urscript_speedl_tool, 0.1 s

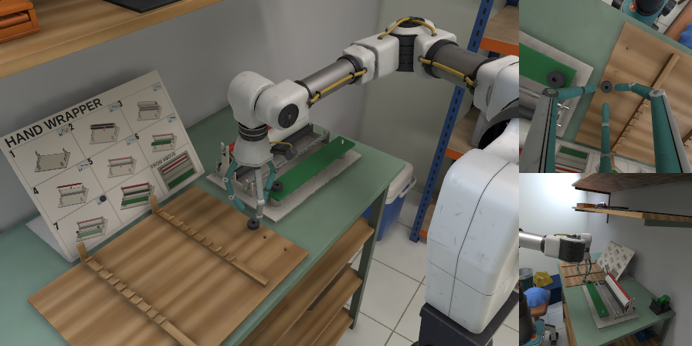R -8 708 773, 0 100 0, -72 0 -70, 41, tips 0 -27 199, 24 13 199, -23 14 200. Base. Camera 1616, 1 62 79, 100 -1 0

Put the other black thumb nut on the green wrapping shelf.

speedl(in_tool([0.005, 0.009, 0.106, 0.00, 0.00, 0.00]), a=5)
rq_move(195)
set_thumb([0.000, 0.000, 0.000])
set_index([0.000, 0.000, 0.000])
set_middle([0.000, 0.000, 0.000])
set_base([0.000, 0.000, 0.00])
